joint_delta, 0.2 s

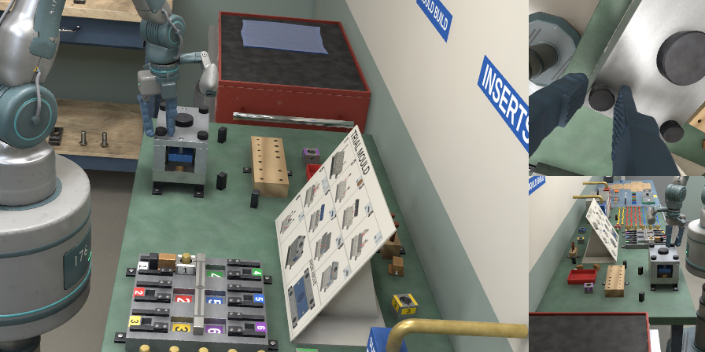R joints -61 17 131 -6 28 128, 240 353 155, 8 4 -100, 88 46 9, 32. Torso joints 276. Base. Camera 658 -1260 967, -10 87 -48, 98 17 11

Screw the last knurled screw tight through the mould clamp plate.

R506500501552491164500
